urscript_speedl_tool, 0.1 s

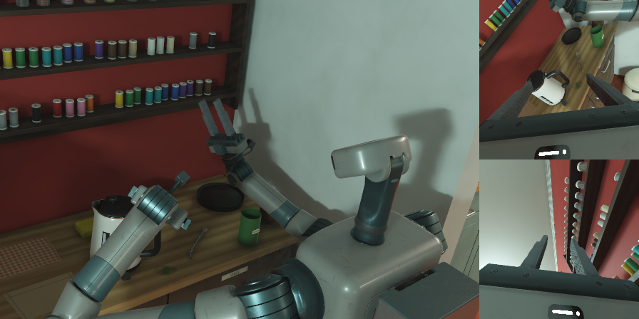R -12 671 1652, -46 -89 2, -70 37 62, 54. L -106 823 1272, -3 57 82, 91 36 -22, 128. Camera 1141, 5 46 89, 99 -12 0

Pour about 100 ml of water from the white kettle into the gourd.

speedl(in_tool([-0.283, 0.020, -0.077, 0.23, -1.61, -0.73]), a=5) # right
rq_move(148) # right
speedl(in_tool([0.000, 0.000, 0.000, 0.00, 0.00, 0.00]), a=5) # left
rq_move(0) # left
